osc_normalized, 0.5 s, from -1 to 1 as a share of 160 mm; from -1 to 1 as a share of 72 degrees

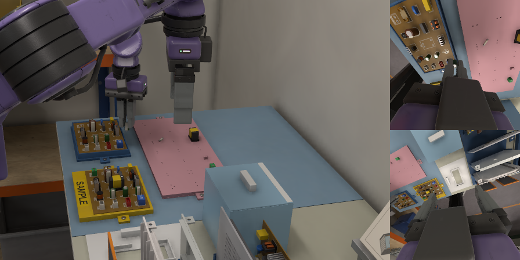R 413 -240 1115, 0 0 -100, -28 -96 0, 94. L 437 202 879, 0 0 -100, 85 -53 0, 11. Base. Camera 106 -1045 1484, 35 83 -44, 93 -36 4

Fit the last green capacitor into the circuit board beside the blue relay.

[0.000, 0.000, 0.000, 0.000, 0.000, 0.000, -1.00, -0.065, 0.072, -0.169, 0.000, 0.001, 0.211, 0.84, 0.000, 0.000, 0.000]
